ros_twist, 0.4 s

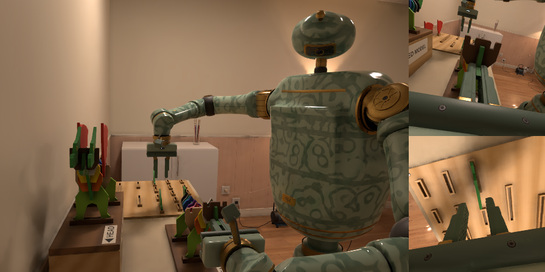R 434 -402 134, 0 1 -100, 98 -18 0, 28. L 462 144 160, -17 -98 1, -98 17 0, 6. Base. Camera 745 693 428, -40 -91 -12, -92 40 4

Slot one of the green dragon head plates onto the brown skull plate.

right_twist: {linear: {x: 0.002, y: 0.001, z: -0.050}, angular: {x: 0.00, y: 0.00, z: 0.00}}
right_gripper: {position: 0.028}
left_twist: {linear: {x: 0.001, y: 0.000, z: 0.003}, angular: {x: 0.00, y: 0.00, z: 0.00}}
left_gripper: {position: 0.000}
cmd_vel: {linear: {x: 0.000, y: 0.000}, angular: {z: 0.000}}
